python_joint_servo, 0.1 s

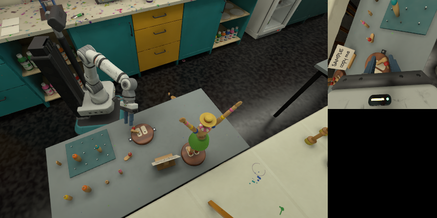R joints 46 14 84 -39 61 -74, 382 -510 821, -13 -65 -75, -69 60 -41, 37. Torso joints 55. Base. Camera 525 -1020 1662, 7 57 -82, 99 -11 1
arm.servo_j([0.804, 0.248, 1.467, -0.676, 1.068, -1.292])
arm.gripper.move(0.037)
torso.move(0.055)
base.move(0.000, 0.000, 0.000)

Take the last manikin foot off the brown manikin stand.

arm.servo_j([0.721, 0.256, 1.501, -0.791, 1.126, -1.438])
